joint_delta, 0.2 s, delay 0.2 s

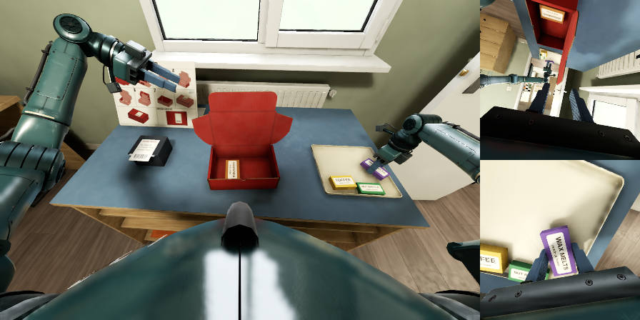R joints 54 60 -59 59 76 -81 -32, 487 -531 32, 0 0 -100, 46 -89 0, 44. L joints 65 36 -29 69 108 -95 123, 559 185 331, 2 -87 -50, 100 3 -1, 40. Torso joints 330. Base. Head 0 50. Camera 107 0 533, 64 0 -77, 0 -100 0

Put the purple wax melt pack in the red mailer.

R518517509527501465509490 E499500
